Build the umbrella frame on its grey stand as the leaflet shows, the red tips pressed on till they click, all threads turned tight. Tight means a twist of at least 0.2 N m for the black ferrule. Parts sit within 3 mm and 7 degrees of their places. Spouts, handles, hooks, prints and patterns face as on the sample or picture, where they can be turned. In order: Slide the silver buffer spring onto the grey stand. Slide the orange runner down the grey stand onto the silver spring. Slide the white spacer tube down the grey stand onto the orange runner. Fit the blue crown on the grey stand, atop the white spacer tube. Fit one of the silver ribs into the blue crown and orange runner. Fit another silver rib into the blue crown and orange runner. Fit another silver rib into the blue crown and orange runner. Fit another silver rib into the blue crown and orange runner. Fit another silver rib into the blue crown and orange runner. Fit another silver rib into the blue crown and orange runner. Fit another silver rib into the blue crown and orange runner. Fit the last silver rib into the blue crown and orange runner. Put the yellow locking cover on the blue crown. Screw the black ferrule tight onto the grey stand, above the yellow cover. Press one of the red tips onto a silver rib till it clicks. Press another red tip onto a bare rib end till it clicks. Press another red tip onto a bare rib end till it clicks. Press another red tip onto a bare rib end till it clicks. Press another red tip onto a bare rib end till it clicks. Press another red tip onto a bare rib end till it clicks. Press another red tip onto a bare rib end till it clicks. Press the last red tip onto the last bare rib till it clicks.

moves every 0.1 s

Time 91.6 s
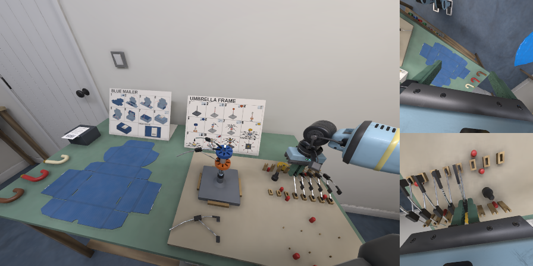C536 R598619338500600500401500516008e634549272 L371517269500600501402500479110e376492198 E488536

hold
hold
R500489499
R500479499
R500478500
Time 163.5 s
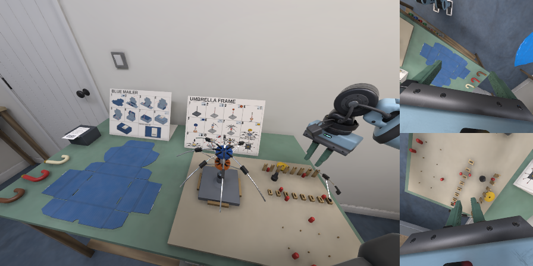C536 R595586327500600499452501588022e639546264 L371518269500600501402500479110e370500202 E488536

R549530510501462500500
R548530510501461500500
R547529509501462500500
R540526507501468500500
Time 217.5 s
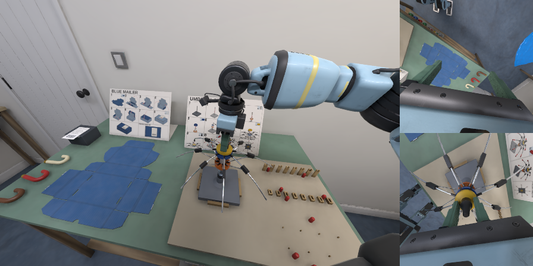C536 R521575335500600500523500597033e591521304 L371518269500600501402500479110e370500201 E488536

R500500500500441500500e500506502
R500500500500441500500
R500500500500441500500
R500500500500442500500e499505502
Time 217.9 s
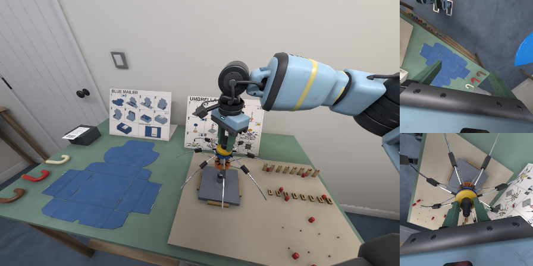C536 R521575334501600500439500579033e591525305 L371518269500600501402500479110e370500202 E488536

R500500500499442501500
R500500500500441501500
R500501500500441500500e500506502
R500500500500441500500
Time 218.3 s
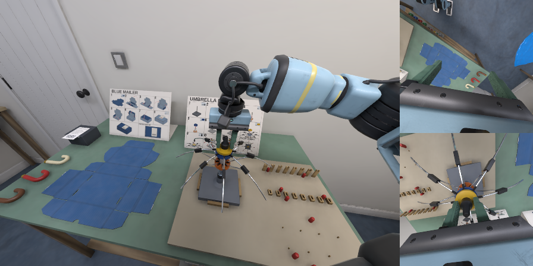C536 R521575335500600500400500502033e591527306 L371518270500600501402500479110e370500201 E488536

R500500500500442500500
R500500500500442500500e500504501
R500500500500441500500
R500499500500445500467
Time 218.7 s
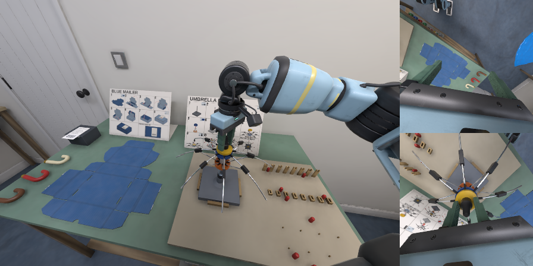C536 R521575335500600501435500424033e591530306 L371518269500600501402500479110e370500201 E488536

R500500500500466500500
hold
R500500500500498500500
hold
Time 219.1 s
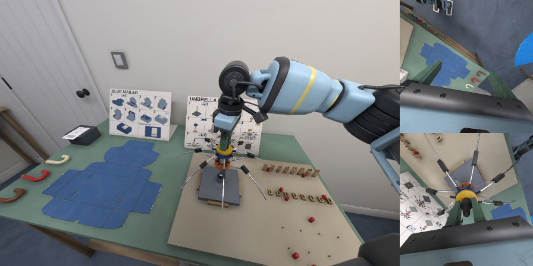C536 R521575334500600500452501412025e591531307 L371518269500600501402500479110e370500201 E488536

hold
R500500500500523500500e500495499
R500500500500546500500
R500500500500553500500
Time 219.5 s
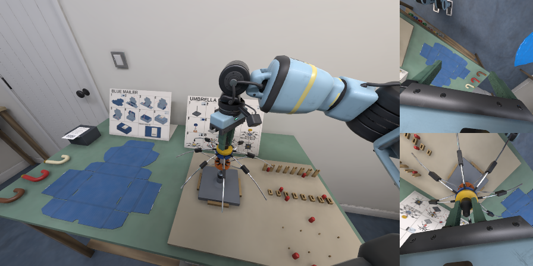C536 R521574334500600500419500442025e591529306 L371518269500600501402500479110e370500202 E488536

R500500500500553500500
R500500500500553500500e501492498
R500500500500553500500
R500500500500553499500
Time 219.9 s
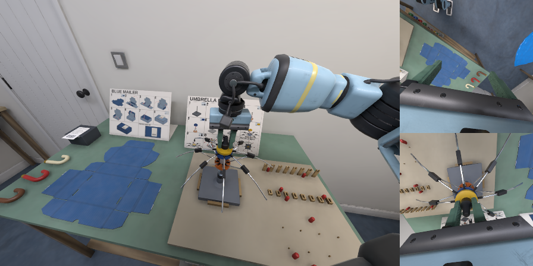C536 R521575334500600500400500508025e591527306 L371518269500600501402500479110e370500202 E488536

R500500500500553499500
R500500500500553500500e499492498
R500500500500554500500
R500500500500554499500
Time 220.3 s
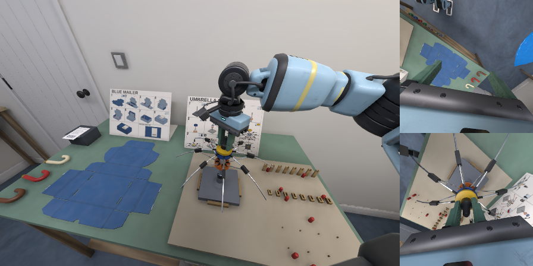C536 R521575335500600500437500578025e591525305 L371518270500600501402500479110e370500202 E488536

R500500500500550499500
R500500500500533500500
R500500500500515500500
R501500500500505500500
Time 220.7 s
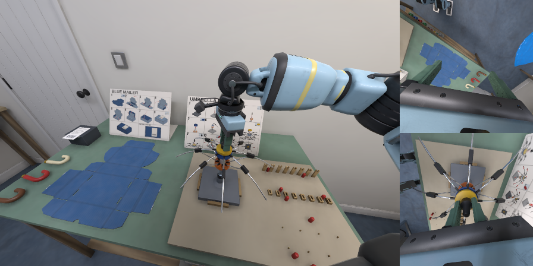C536 R521575335500600500483500599025e591524305 L371518270500600501402500479110e370500202 E488536

R501500500500502500500
hold
hold
R500500500500507500500
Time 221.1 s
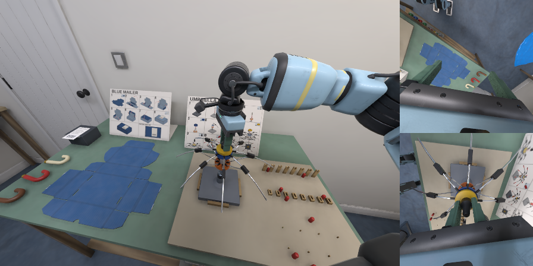C536 R521575335500600500486500599025e591524305 L371518270500600501402500479110e370500202 E488536

R500500500500513500500e499496499
R500500500500512500500
R501500500500508500500
R501500500500505500500
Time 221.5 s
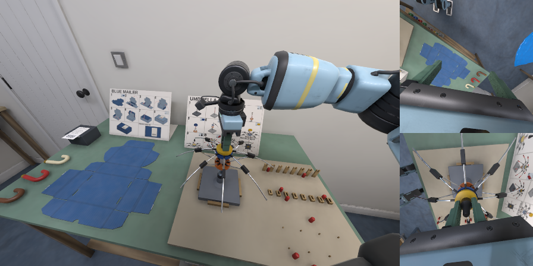C536 R521575334500600500501500600025e591522304 L371518269500600501402500479110e371500201 E488536

hold
hold
R500500500500519500500
R500500500500536500500
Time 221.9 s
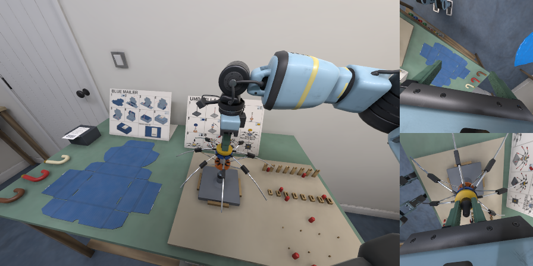C536 R521575335500600500521500598025e591522304 L371518269500600501402500479110e370500201 E488536

R500500500500542499500e499493498
R500500500499541499500
R500500500499528500500
R500500500500513500500
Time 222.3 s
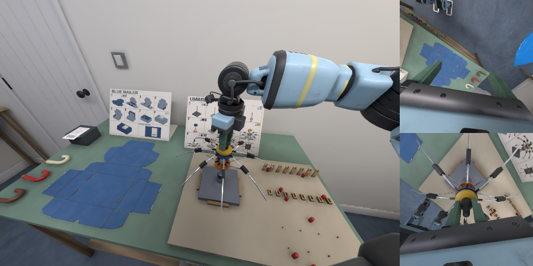C536 R521575335500600500563500577026e591520304 L371518270500600501402500479110e370500202 E488536

R500500500500505500500
R500500500500503500500
hold
hold
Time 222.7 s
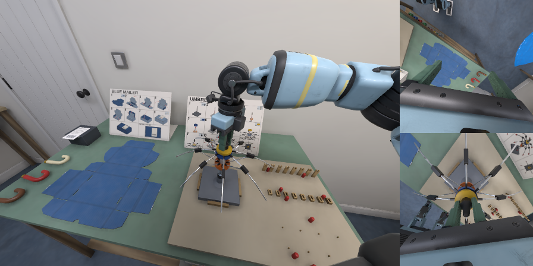C536 R521575335500600500566500575025e591520304 L371518270500600501402500479110e370500202 E488536

R500500500500518500500
R500500500500536500500e499494498
R500500500500543500500
R500500500500540500500
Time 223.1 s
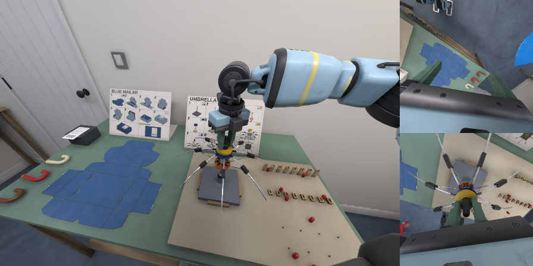C536 R521575334500600500591500541026e591518303 L371518269500600501402500479110e370500202 E488536

R500500500500527500500
R500500500500514500500
R500500500500506500500
hold
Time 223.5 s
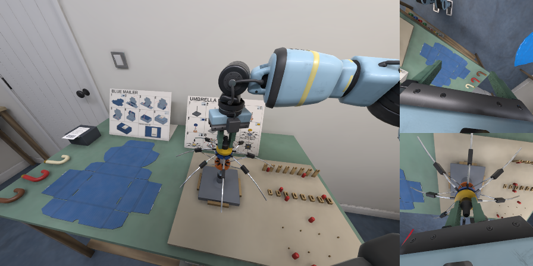C536 R521575335500600500599500516025e590517303 L371518269500600501402500479110e370500201 E488536

hold
R500500500500519500500e500493497
R500500500500537500500
R500500499500543499500
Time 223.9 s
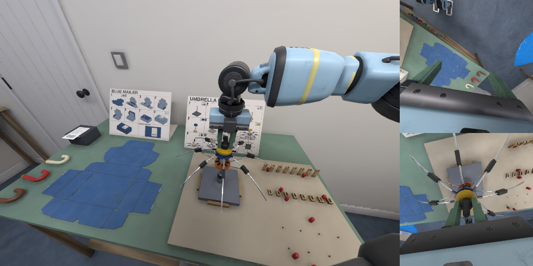C536 R521575335500600500598500481026e590515302 L371518270500600501402500479110e370500201 E488536

R500500500500541500500
R500500500500527500500
R501500500500513500500
R501500500500506500500
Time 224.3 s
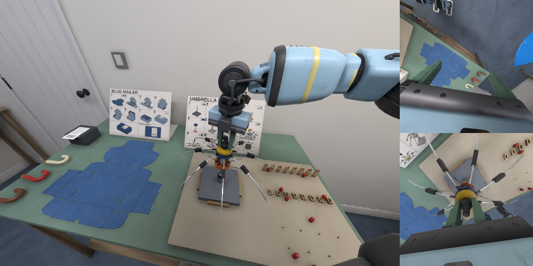C536 R521575334500600500586501450025e590513301 L371518269500600501402500479110e370500202 E488536

hold
hold
R501500501500525500500
R501500501500546500500e496489496
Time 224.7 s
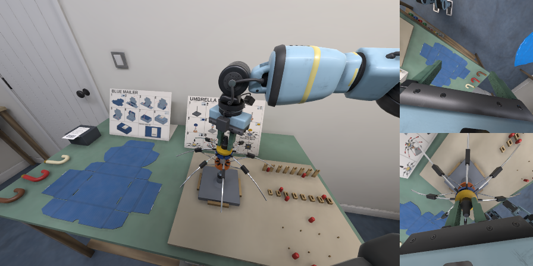C536 R521575335499600500571501429026e590513301 L371518269500600501402500479110e370500201 E488536

R501500500500536500500
R500500499500516500500
R500500500500506500500
hold
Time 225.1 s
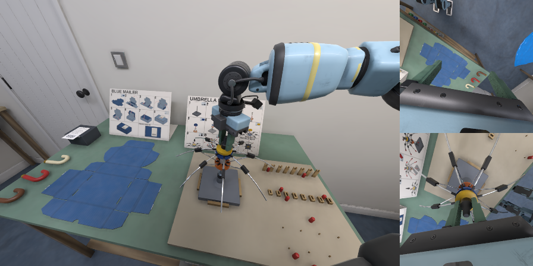C536 R521575334500600501552501415025e589510300 L371518269500600501402500479110e370500201 E488536

R500500500500502500500
hold
hold
R500500500500525500500
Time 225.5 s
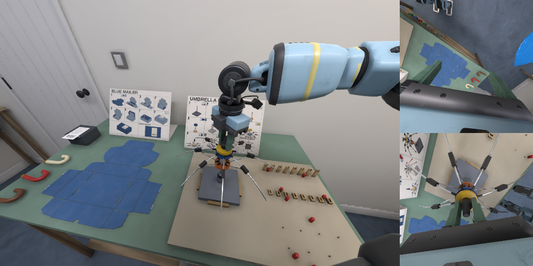C536 R521575334500600501552501414025e589510300 L371518269500600501402500479110e370500201 E488536

R500500500500546500500
R500500500500536500500
R500500500500516500500
R500500500500506500500
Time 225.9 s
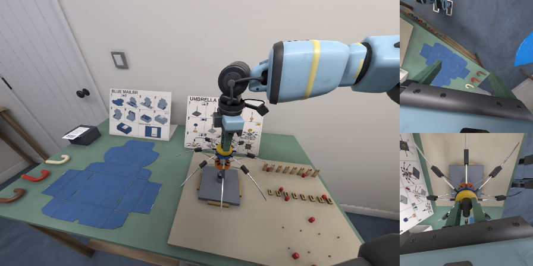C536 R521575334500600501506501400025e588508299 L371518269500600501402500479110e370500201 E488536

hold
hold
R500500500500501500510
R500500500500501500508
